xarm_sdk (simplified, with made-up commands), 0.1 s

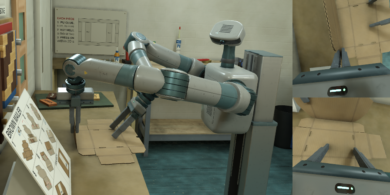R 577 118 19, 65 3 -76, 4 -100 0, 103. L 738 290 87, 2 -23 -97, -100 -9 1, 6. Base. Camera 674 1583 551, -15 -96 -25, -99 14 6
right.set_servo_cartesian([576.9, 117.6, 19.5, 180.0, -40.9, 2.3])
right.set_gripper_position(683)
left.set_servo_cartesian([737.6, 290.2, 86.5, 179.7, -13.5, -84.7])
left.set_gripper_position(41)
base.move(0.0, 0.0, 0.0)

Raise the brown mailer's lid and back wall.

right.set_servo_cartesian([580.5, 116.4, 6.9, 179.6, -40.0, 2.0])
right.set_gripper_position(691)
left.set_servo_cartesian([735.1, 288.0, 76.7, 179.9, -13.9, -85.3])
left.set_gripper_position(0)
